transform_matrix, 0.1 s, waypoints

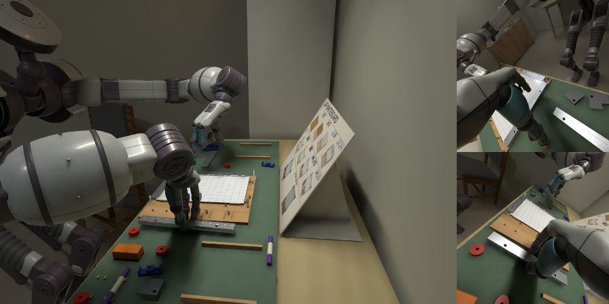R 705 -231 825, 0 0 -100, 3 100 0, 20, tips 21 37 153, 29 77 155, 6 77 154. L 686 134 881, 1 1 -100, 53 84 1, 79, tips 21 12 153, 21 -121 155, 8 -54 93. Base. Camera 933 -871 1242, -16 93 -34, 99 16 -4
right matrix: -1.000 0.029 -0.004 0.705 0.029 1.000 -0.002 -0.231 0.004 -0.002 -1.000 0.825; gripper: 0.020; thumb: 0.021 0.037 0.153; index: 0.029 0.077 0.155; middle: 0.006 0.077 0.154
left matrix: -0.845 0.535 0.010 0.686 0.535 0.845 0.006 0.134 -0.005 0.010 -1.000 0.881; gripper: 0.079; thumb: 0.021 0.012 0.153; index: 0.021 -0.121 0.155; middle: 0.008 -0.054 0.093
base: 0.000 0.000 0.000

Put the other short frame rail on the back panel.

right matrix: -1.000 0.027 -0.005 0.700 0.027 1.000 -0.004 -0.201 0.005 -0.004 -1.000 0.855; gripper: 0.006; thumb: 0.022 0.049 0.150; index: 0.029 0.070 0.153; middle: 0.006 0.073 0.153
left matrix: -0.590 0.807 0.000 0.680 0.807 0.590 -0.001 0.174 -0.001 -0.001 -1.000 0.871; gripper: 0.055; thumb: 0.021 -0.005 0.154; index: 0.022 -0.103 0.153; middle: 0.008 -0.054 0.094
base: 0.000 0.000 0.001
